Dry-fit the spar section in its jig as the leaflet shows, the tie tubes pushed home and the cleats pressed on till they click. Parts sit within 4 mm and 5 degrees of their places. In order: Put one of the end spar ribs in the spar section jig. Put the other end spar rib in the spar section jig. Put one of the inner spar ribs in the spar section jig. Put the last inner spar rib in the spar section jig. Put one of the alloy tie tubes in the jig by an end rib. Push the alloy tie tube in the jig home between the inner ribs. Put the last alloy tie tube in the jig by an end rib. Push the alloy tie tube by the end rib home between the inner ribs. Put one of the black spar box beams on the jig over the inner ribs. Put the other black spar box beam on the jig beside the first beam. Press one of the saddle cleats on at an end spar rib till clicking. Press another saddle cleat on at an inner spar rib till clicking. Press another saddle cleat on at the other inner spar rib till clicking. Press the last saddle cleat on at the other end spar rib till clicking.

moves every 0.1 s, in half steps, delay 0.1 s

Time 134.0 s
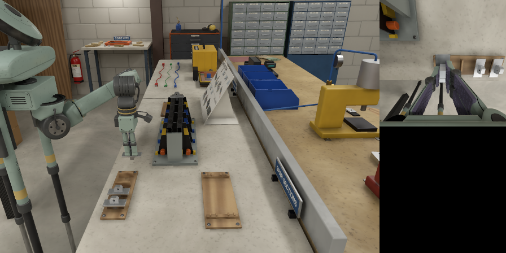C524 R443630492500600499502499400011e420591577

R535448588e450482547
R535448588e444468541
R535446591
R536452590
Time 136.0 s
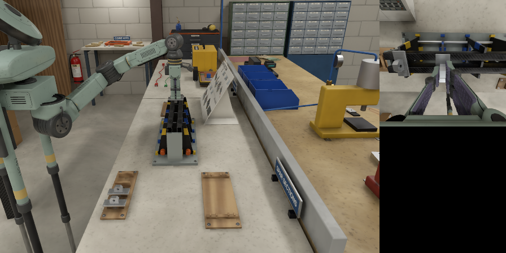C524 R478610581500600500502500400011e397586595

hold
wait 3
R502508499500502500500
R502516499
R500522500
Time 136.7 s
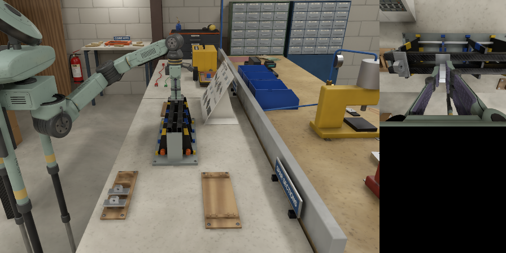C524 R478611581500600500501500400011e397586595

R500522500498500501500
R500522500
R500522500e495500504
R500524500e488494504
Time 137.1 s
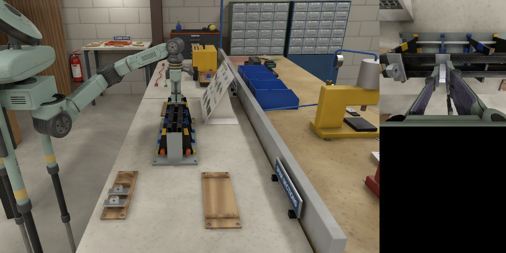C524 R479615581500600500501500400011e397589597

R500526500e491498504
R500536500e493508508
R501542502
R501542502
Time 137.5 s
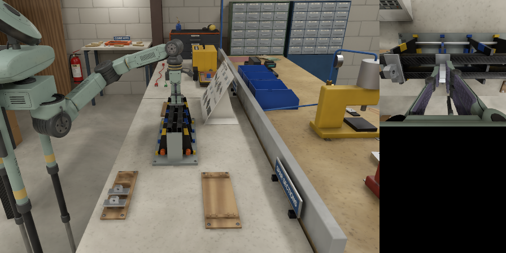C524 R478617581501600500501500400011e395587597

R501540502
R501530504
R501518504
R501506502
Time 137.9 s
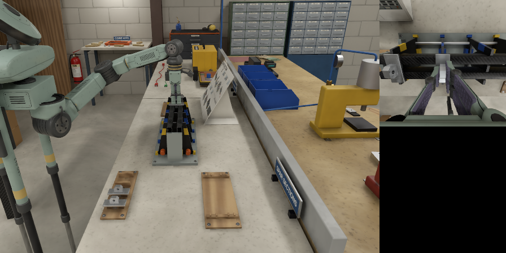C524 R478617581501600500501500400011e395587597

R501496502
R500494500
hold
hold
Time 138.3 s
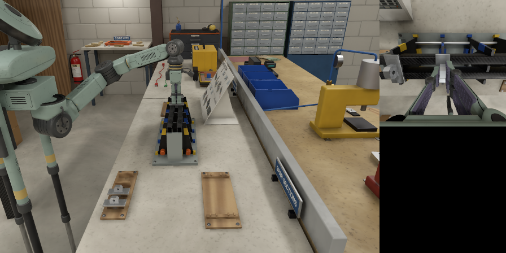C524 R479616581500600499501499400011e395586596

hold
hold
R500500500500500500500
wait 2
R500498500
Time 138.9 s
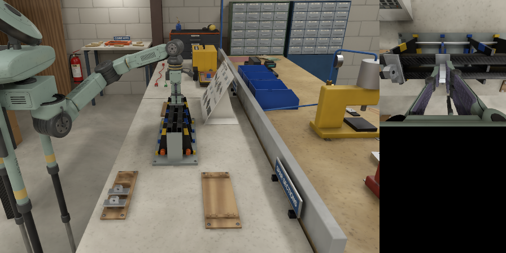C524 R479616581500600499501499400011e395586597

R500498500500500500510
R500498500500500500509
hold
R500502500
R500494500
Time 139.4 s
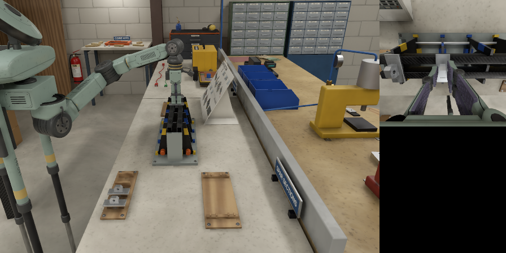C524 R479616581500600499501499400020e395586596

R499474498
R497458490
R492456476501500502500
R484470457501500502507
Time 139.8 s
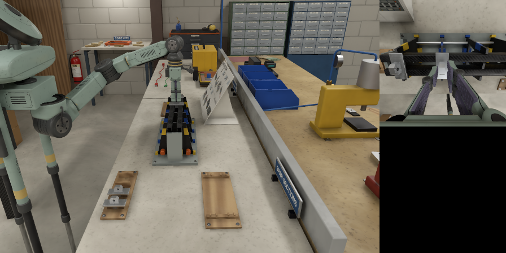C524 R478611581500600499501499400020e396584595

R476488431
R469502411
R465510402
R463514396
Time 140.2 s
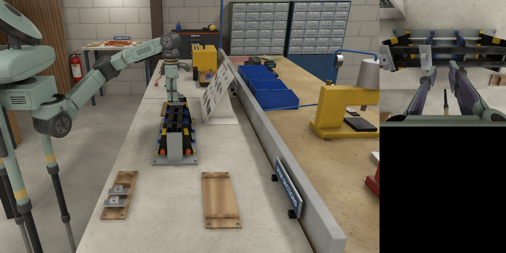C524 R474608567500600500501500400027e395581594

R464516393
R464516393
R463514396
R465516394
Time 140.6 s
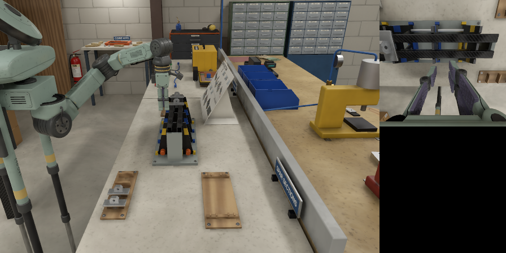C524 R465611542500600501501501400027e396578591

R465520394
R463524396e540514480
R464528397e549522479
R467532398e548512470
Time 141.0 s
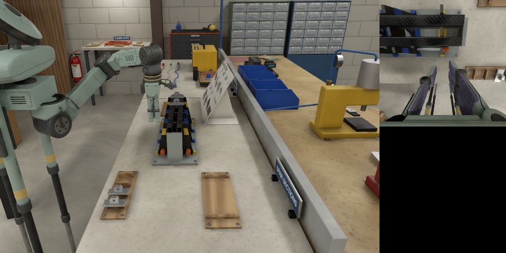C524 R458615523500600501501501400027e400577588

R465534399e556520464
R464536397e559522459
R465536399e553510454
R465534402e560520446
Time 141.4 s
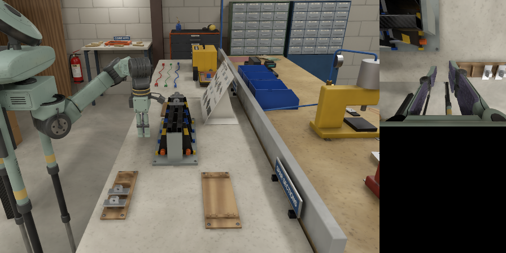C524 R450622501500600500501500400027e412581580

R465534399499500498500e563524437
R467536400
R465534402e547508428
R464534400e554526418
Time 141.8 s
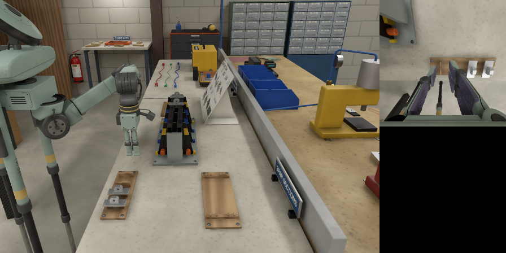C524 R443630480500600501501501400027e424583567

R468534402e548524417
R472530414
R478520439
R488512464
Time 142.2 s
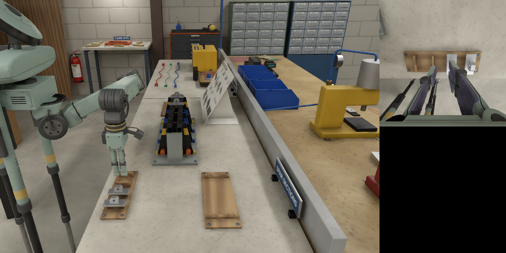C524 R436637459500600501501501400027e433587549

R496506481
R497504492
R499500498
R500500500
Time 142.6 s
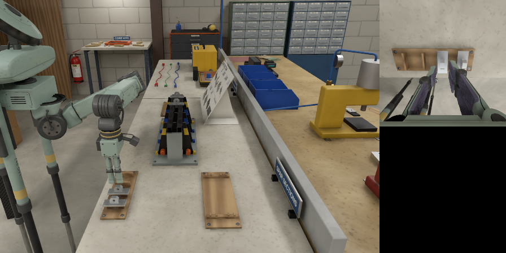C524 R434638454500600500501500400027e435586544

hold
hold
hold
R498514501
R498530501
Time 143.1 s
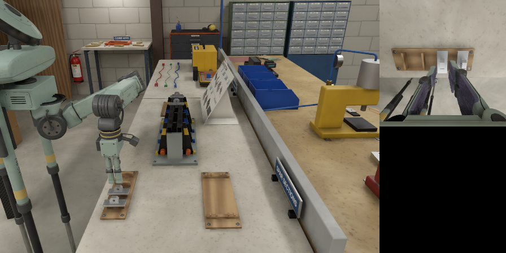C524 R434639454500600500501500400027e435587544

R500542503
R501546502
R500542500
R500532500
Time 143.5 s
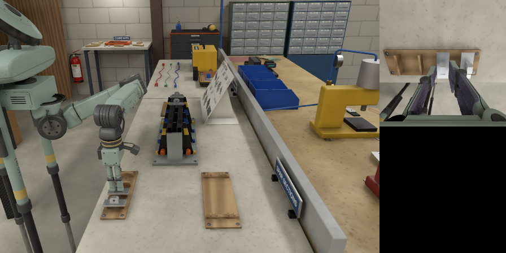C524 R434648455500600500501500400027e436590545

R500518500
hold
hold
R500502500500498500490
R500502500500498500490
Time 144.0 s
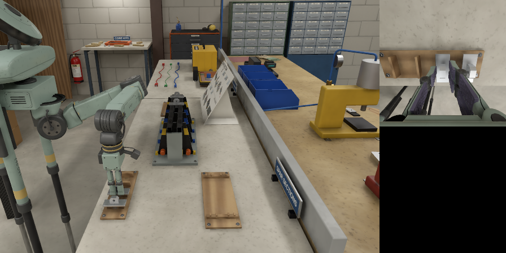C524 R434650455500600500501500400027e436591545

R500502500500500500490
R500502500500500500479
hold
hold
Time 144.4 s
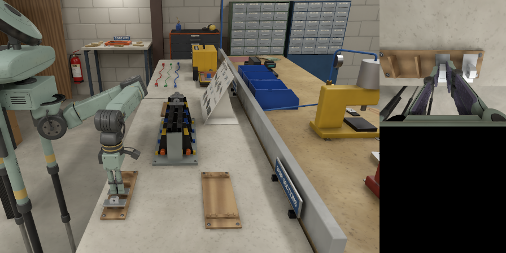C524 R434651454500600500502500400012e436591545

hold
hold
hold
hold
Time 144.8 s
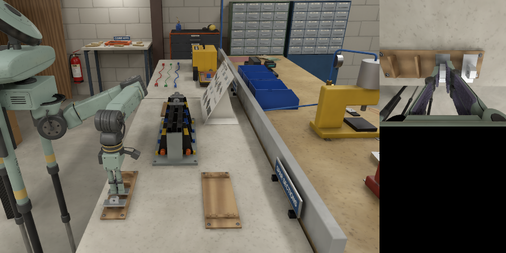C524 R434651454500600500502500400011e436591545

hold
hold
R500480500
R502462503
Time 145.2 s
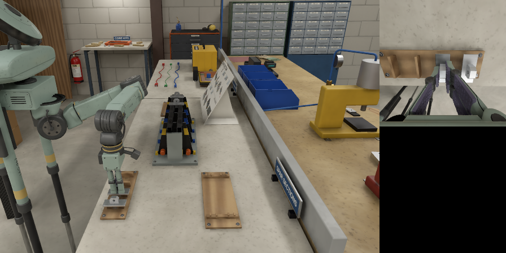C524 R434651454500600500502500400011e436591545

R508452521
R518454541e486494538
R530452565
R538452582
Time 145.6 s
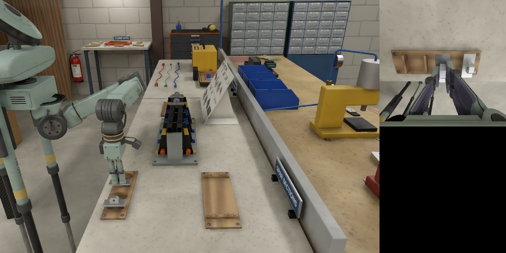C524 R436642459500600500502499400011e434588549

R542450591
R540452592
R542452591
R541450594
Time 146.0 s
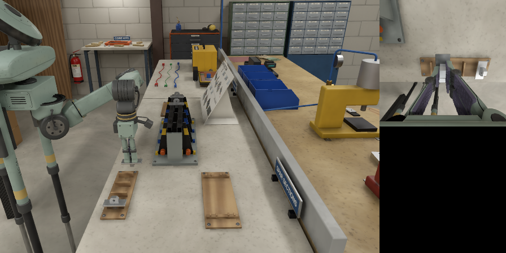C524 R444631477500600499502499400011e427588565

R542452591e469504550
R541452589
R541452589
R541452589e460482534
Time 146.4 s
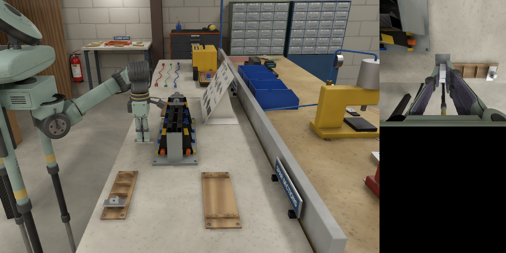C524 R453621497500600499502499400011e420588576

R542454591e454468529
R541458594e462478526
R543474595500502500500e473498525
R546488600e475506526
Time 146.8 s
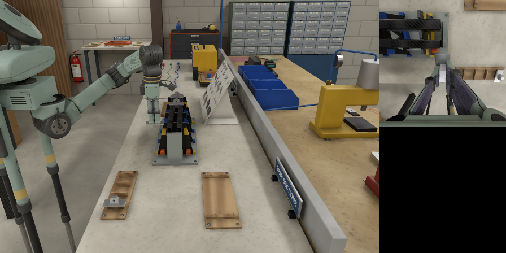C524 R462611516500600499502499400011e411584583

R546500600e467490522
R543500600e471488518
R543500600
R542502591
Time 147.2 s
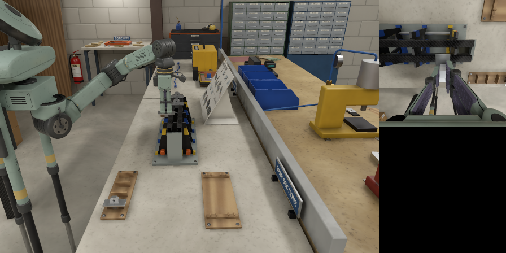C524 R472609540500600499501499400011e405584589

R532504568
R519506543
R510506520
R504504509
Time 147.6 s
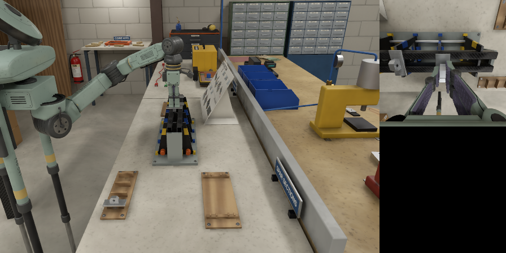C524 R478610553500600499501499400011e404586590

R502500503
hold
hold
hold
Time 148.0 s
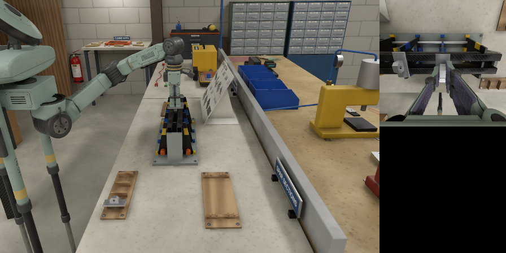C524 R479611554500600499501499400011e404586590

hold
R500510500
R500520500503498500500
R500528500
R500528500
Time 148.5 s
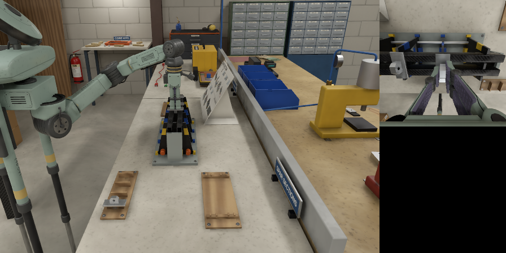C524 R479613554500600500502500400011e404586591

R500526500
R500526500
R500532500
R501540502
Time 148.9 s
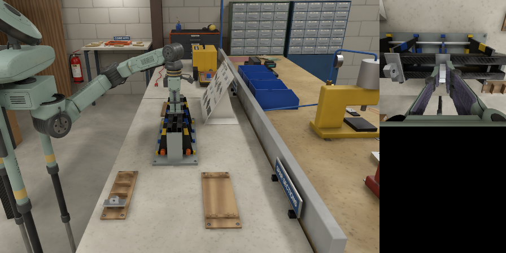C524 R479616554501600501502501400011e404588592

R501540502
hold
R501528502
R501518502
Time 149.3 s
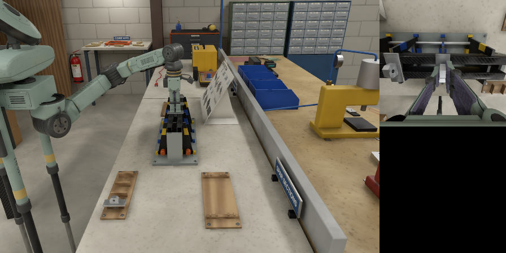C524 R479617554501600501502501400011e404588592

R501506502
R501496502
hold
R500496500
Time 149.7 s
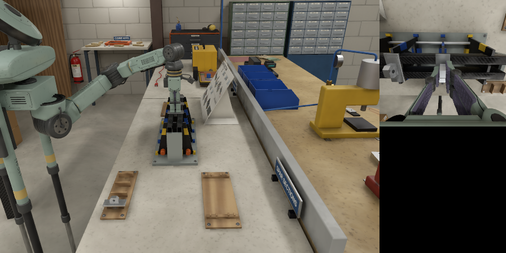C524 R479617554500600500502500400011e404588592

hold
hold
hold
R500500500500500500500
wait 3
R500500500500500500510
R500500500500500500509
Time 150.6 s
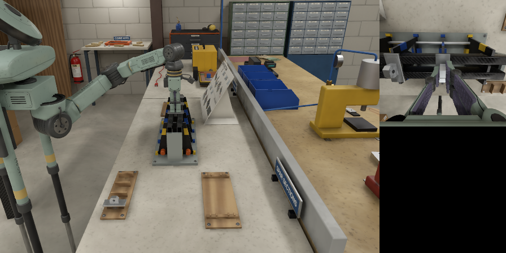C524 R479617554500600500502500400011e404588592

hold
R500500500
R500492500
R499472498
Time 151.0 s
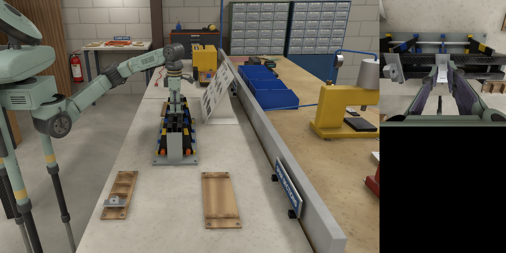C524 R479616554500600500502500400020e404588592

R497456492501500502500
R492454479
R484468457500502500507
R474490430
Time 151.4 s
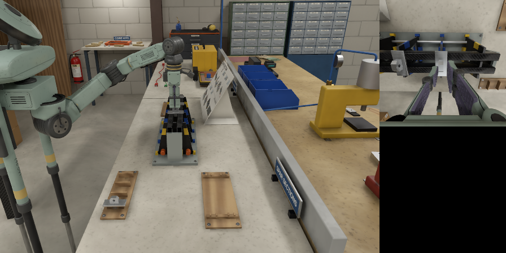C524 R478608551499600500502500400020e405583588

R467508410500500500500
R461518400
R461522400
R459524396
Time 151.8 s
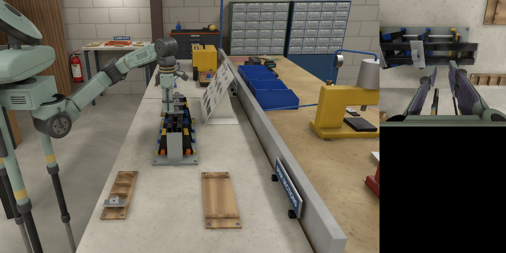C524 R471609535500600501502501400027e406582586

R461526400
R461528400
R462530401
R461532397
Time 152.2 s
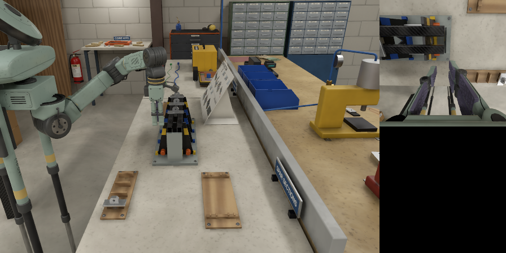C524 R463615513500600501502501400027e410580581

R461532400
R461532400e545510452
R462532401e555528447
R463534398e554524438
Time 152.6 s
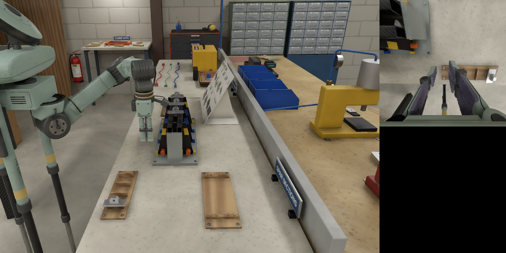C524 R454621492500600501502501400027e418579572

R462532401e541508435
R461530400e548522427
R461532400e548528420
R461534400e538518417
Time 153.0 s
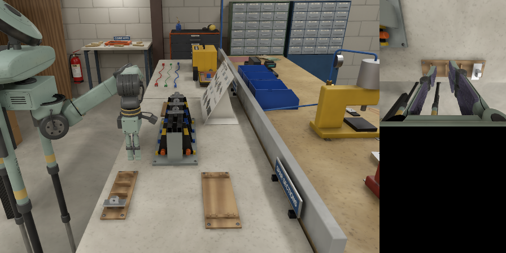C524 R446628470500600501502501400027e429583557

R462532401499500498500
R462530401
R468526416
R478520439
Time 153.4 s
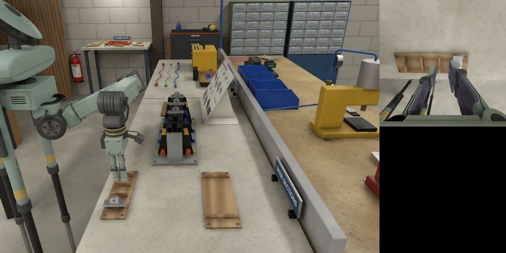C524 R438635449500600501502501400027e435585538

R486512463
R493504483
R497502492
hold
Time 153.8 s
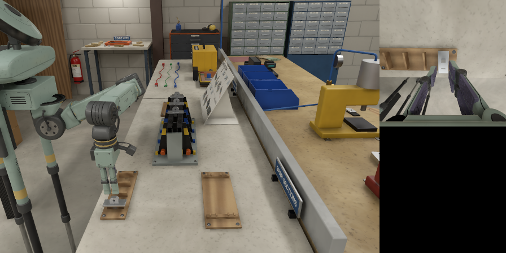C524 R434638439500600501502501400027e436585529

hold
hold
hold
hold
R500514500
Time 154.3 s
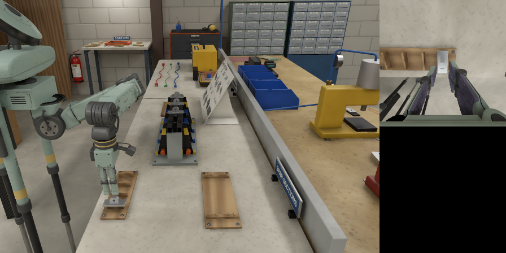C524 R434639439500600500502500400027e436585529

R500530500
R501542502
R501546502
R498540501498500501500
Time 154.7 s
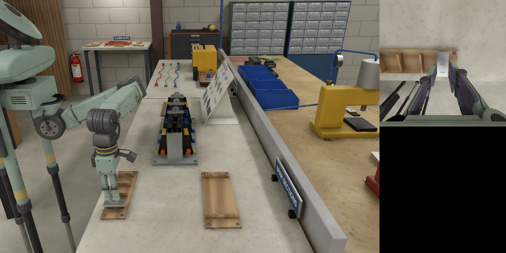C524 R434646440500600500502500400027e438588529

R500532500
R500518500
hold
hold
